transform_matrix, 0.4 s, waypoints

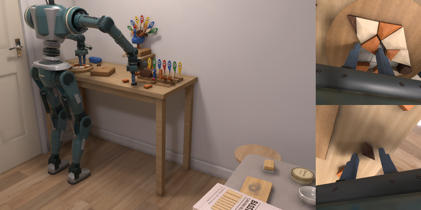R 209 -553 28, 0 0 -100, -74 -67 0, 44. L 332 80 46, 0 0 -100, -99 -13 0, 36. Base. Camera -1414 -1844 643, 78 52 -36, 56 -83 0
right matrix: 0.672 -0.741 -0.001 0.209 -0.741 -0.672 0.001 -0.553 -0.002 0.000 -1.000 0.028; gripper: 0.044
left matrix: 0.128 -0.992 -0.003 0.332 -0.992 -0.128 -0.005 0.080 0.004 0.003 -1.000 0.046; gripper: 0.036
base: 0.000 0.000 0.000

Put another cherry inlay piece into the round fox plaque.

right matrix: 0.671 -0.741 -0.001 0.210 -0.741 -0.671 0.001 -0.554 -0.001 -0.001 -1.000 0.027
left matrix: 0.128 -0.992 -0.003 0.332 -0.992 -0.128 -0.005 0.080 0.004 0.003 -1.000 0.045; gripper: 0.033
